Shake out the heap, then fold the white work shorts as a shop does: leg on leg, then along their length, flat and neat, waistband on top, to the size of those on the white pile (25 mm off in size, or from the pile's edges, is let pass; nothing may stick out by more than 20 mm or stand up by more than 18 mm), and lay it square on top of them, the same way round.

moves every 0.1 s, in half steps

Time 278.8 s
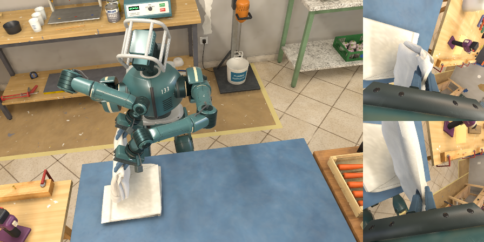C546 R415758471441581493420441489009e378690492 L419759429441580493420441489010e513731474

B501492500
B500495500
hold
hold
hold
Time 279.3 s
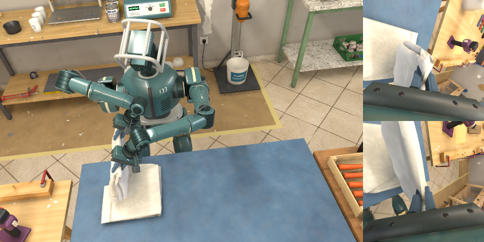C546 R413758471441581493420441488009e375690492 L417759429441580493420441489010e511731473

hold
hold
R500500500500500500500 L500500500
R500500500 L500500500
R497500499 L497500499
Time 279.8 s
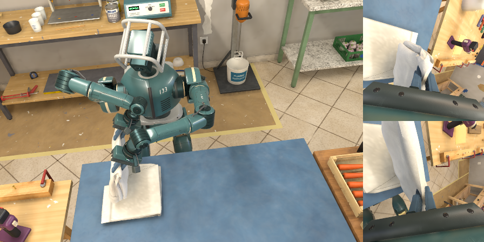C546 R413758471442581493420441488009e375690492 L417759429441580493420441489010e511731473

R494500499 L493500497
R490500495499500503500 L490500495499500503500
R484500494499500506500 L486500493
R480500491499500506500 L480500491499500506500
R475500490499500506500 L476500489499498506500
